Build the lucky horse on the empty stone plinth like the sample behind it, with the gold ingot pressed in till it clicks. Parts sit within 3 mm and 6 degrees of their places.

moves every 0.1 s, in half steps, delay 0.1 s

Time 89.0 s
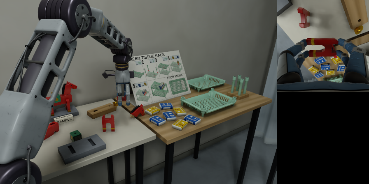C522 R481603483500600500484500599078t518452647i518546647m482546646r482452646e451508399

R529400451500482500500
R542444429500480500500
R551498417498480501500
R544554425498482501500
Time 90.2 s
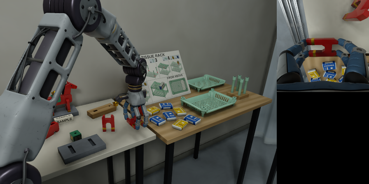C522 R495625458500600500448500585078t518452647i518546647m482546646r482452646e460505392

R500542500
R500522500
R500516500
R500510500
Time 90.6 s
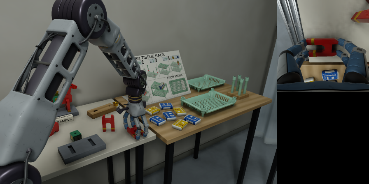C522 R495635458500600501446499584078t518452647i518546647m482546646r482452646e462509396

R500508500
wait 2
Rt500509500i500486500m500486500r500515500
Rt500501500i500500501m500500501r500501500
Rt500499500i500501500m500501500r500499500
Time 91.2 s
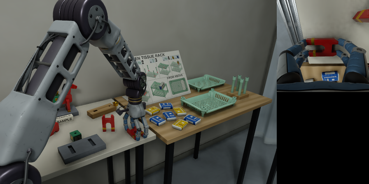C522 R495636458500600501446500584079t518452647i518547647m482546646r482452646e462510396

hold
Rt500499500i500500499m500500499r500499500
Rt500499500i500501500r500499500
Rt500495500i500505500m500505500r500495500
Rt500494500i500508500m500509500r500492500
Ri500508500m500507500r500491500
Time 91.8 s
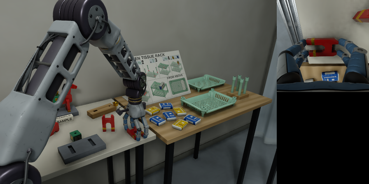C522 R495636458500600501446500584085t518449647i518550646m482550646r482449646e462510396

Rt500498500i500506500m500503500r500494500
Ri500504500r500500501
Rr500503500
Rr500503500
Ri500501500
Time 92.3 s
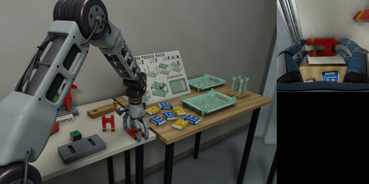C522 R495636458500600501446499584098t518444647i518558647m482556646r482444647e462510396

Rt500501500i500499500
Ri500498501m500496501r500503501
Rt500509500i500487501m500486501r500514501
R500498500t500516500i500476501m500476500r500524500
R500494500t500518500i500471499m500473498r500528498
R498486501
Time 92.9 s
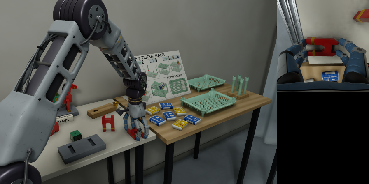C522 R495636458500600501446499584083t518451647i518550647m482546647r482448647e462510396

R499476503i500483499r500527498
R500466500497494502500t500514499i500482499m500480498
R501458502494484506500r500525498
R501462502487468514500t500513499m500479498
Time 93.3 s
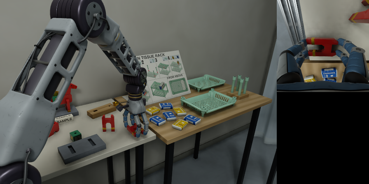C522 R495630458499600499444500583079t518452647i518547648m482545647r482450647e461508395

R504474502480448521500
R502484503473436525500
R500484504469432523500
R499486505465432520500
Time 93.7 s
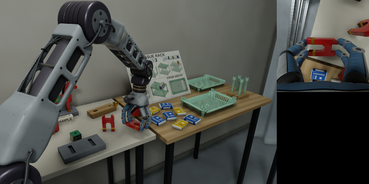C522 R495625458488598482417500556079t518452647i518547648m482545647r482450647e464512398

R499486505462432515500
R499488505461432509500
R496486505461432504500
R493488504461432500500
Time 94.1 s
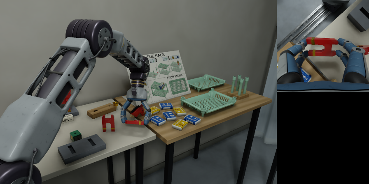C522 R495621459495588452400500510079t518452647i518547648m482545647r482450647e464524410

R493488504460432495500
R493494504463434492500
R493508504467436487500
R495520503475452489500
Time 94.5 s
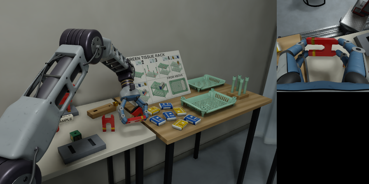C522 R495619459526571435407500462079t518452647i518547648m482545647r482450647e455532418

R497528502487476494500
R502526499
R500520500
R500512500502500499500
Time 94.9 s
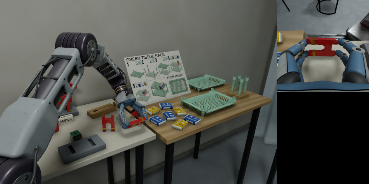C522 R495624459540564434415499448079t518452647i518547648m482545647r482450647e450535422

hold
R500502500
R500502500
hold
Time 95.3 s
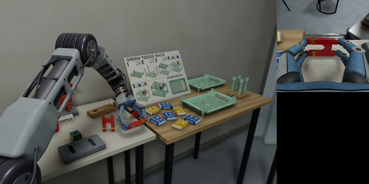C522 R495625459540564435415500447079t518452647i518547648m482545647r482450647e450535422

hold
hold
R500488500511520498500
R503478501520544498500
R507470500527562498500
